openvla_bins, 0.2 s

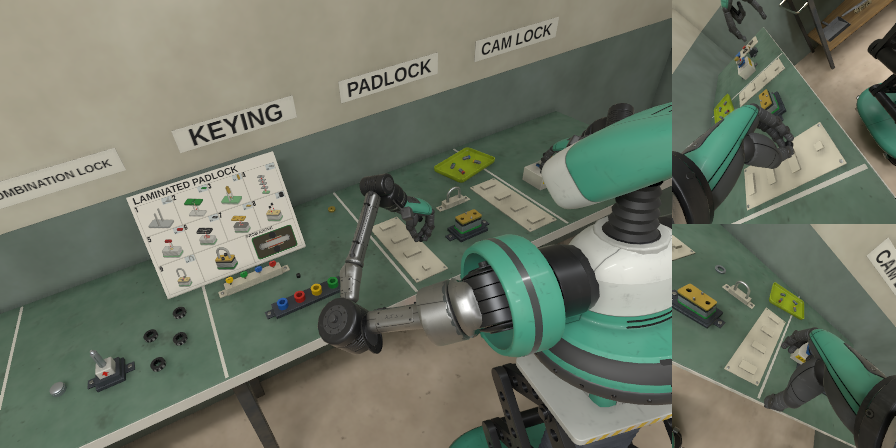R 601 -127 1124, 14 77 62, -39 -53 75, 82, tips 15 -2 124, 24 95 125, 7 95 125, -10 40 66, -22 39 59. L 220 32 1106, 13 77 62, -90 35 -25, 1, tips 15 -39 124, 24 -58 126, 6 -53 125, -10 -43 56, -22 -42 51. Camera 1701, -13 -77 -62

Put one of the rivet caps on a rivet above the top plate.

128 128 128 128 128 128 218 128 128 128 128 128 128 128 128 128 128 128 128 128 128 128 156 110 144 128 128 128 0 128 128 128 128 128 128 128 128 128 128 128 128 128 128 128
